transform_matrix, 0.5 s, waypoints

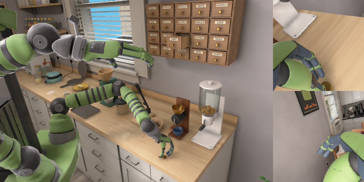R 549 -303 712, 55 57 -62, 80 -56 20, 118, tips 15 -28 141, 23 110 144, 6 110 144. L 699 31 25, -6 -2 -100, -94 -34 7, 38, tips 15 -14 146, 23 -67 144, 6 -67 144. Camera 555 -899 888, 1 91 -41, 100 -4 -7
right matrix: 0.233 0.805 0.546 0.549 0.604 -0.560 0.568 -0.303 0.763 0.197 -0.616 0.712; gripper: 0.118; thumb: 0.015 -0.028 0.141; index: 0.023 0.110 0.144; middle: 0.006 0.110 0.144
left matrix: 0.345 -0.936 -0.063 0.699 -0.939 -0.344 -0.024 0.031 0.000 0.067 -0.998 0.025; gripper: 0.038; thumb: 0.015 -0.014 0.146; index: 0.023 -0.067 0.144; middle: 0.006 -0.067 0.144

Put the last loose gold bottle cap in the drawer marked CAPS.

right matrix: 0.232 0.805 0.546 0.549 0.604 -0.559 0.568 -0.303 0.763 0.198 -0.616 0.712
left matrix: 0.345 -0.936 -0.064 0.660 -0.939 -0.344 -0.023 0.017 0.000 0.068 -0.998 0.017; thumb: 0.015 -0.013 0.146; middle: 0.006 -0.068 0.144
